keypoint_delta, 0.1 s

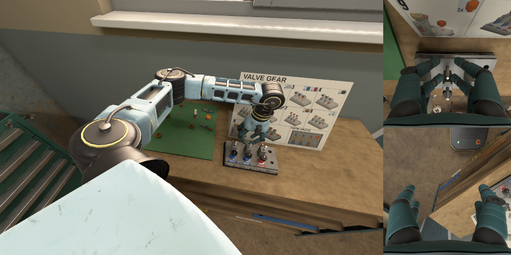R 416 262 -77, 0 100 0, -63 0 78, 112, tips 19 -66 131, 19 66 131, -19 66 131, -19 -66 131. L 237 483 342, 0 100 0, 98 0 -19, 24, tips 19 20 132, 19 -20 131, -19 -14 130, -19 14 130. Base. Head 51 50. Camera 566, 0 77 64, 100 0 0

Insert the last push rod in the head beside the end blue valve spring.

R500500500 L500501500504499500495499502t500500500i500500500m500495501r500505501 B500500500
